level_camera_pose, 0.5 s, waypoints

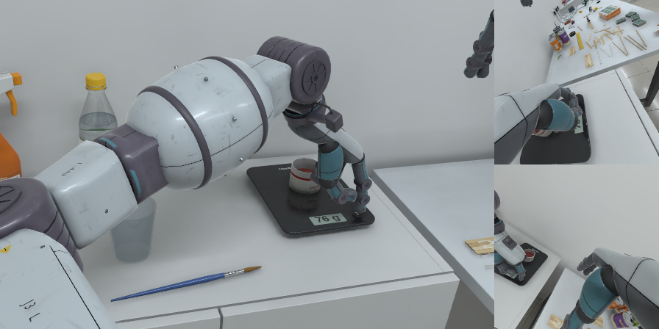R 408 305 848, 0 100 0, -29 0 96, 119, tips 21 -14 152, 30 130 154, 6 130 155. L 157 526 825, -14 98 -11, -79 -18 -58, 0, tips 44 -96 118, 40 -136 150, 8 -50 80. Camera 579, 3 48 87, 100 -7 0
R602576462500600500471500596119t500500500i500500500m500500500 L539632456486598489421482442000t500500500i500500500m500500500

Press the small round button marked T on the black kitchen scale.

L539633456486598490421483442000m500500501
